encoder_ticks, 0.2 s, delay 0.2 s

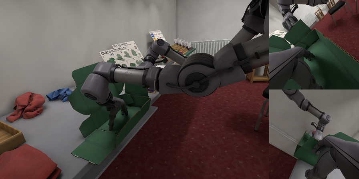R joints 25 17 102 66 -92 -46, 553 -200 874, 11 29 -95, 37 88 31, 54, tips 15 11 125, 23 79 126, 5 81 126, -11 40 66, -27 37 60. L joints 56 -15 38 29 -89 -91, 635 2 795, 11 -4 -99, 21 98 -2, 96, tips 15 10 123, 26 -107 124, 5 -106 125, -11 -40 66, -27 -38 59. Torso joints 366. Base. Camera 394 534 1150, 25 -90 -36, -97 -23 -11
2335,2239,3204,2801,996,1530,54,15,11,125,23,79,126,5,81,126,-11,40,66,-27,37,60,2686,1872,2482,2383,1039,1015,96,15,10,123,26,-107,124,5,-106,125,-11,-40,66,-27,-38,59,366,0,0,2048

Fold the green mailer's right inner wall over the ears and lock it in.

2358,2171,3212,2736,966,1550,39,15,19,125,23,73,126,5,72,126,-11,40,66,-27,38,60,2677,1874,2477,2379,1043,1011,96,16,7,124,26,-106,124,5,-103,127,-11,-40,66,-27,-37,60,366,0,0,2048
